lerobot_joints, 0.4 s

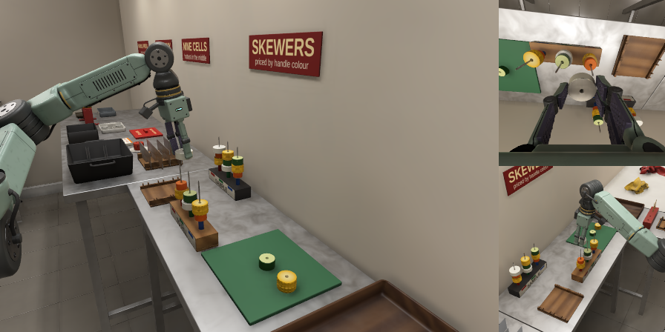R joints -82 105 64 97 74 103 158, 662 245 221, 17 0 -98, -3 100 0, 46. Torso joints 586. Camera 359 -573 489, 50 79 -35, 84 -54 0
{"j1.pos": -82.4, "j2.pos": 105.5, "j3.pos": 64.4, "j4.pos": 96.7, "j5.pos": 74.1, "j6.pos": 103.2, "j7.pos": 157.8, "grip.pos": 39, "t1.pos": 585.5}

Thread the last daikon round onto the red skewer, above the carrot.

{"j1.pos": -85.0, "j2.pos": 105.0, "j3.pos": 65.8, "j4.pos": 97.0, "j5.pos": 74.6, "j6.pos": 101.8, "j7.pos": 160.6, "grip.pos": 34, "t1.pos": 586.6}
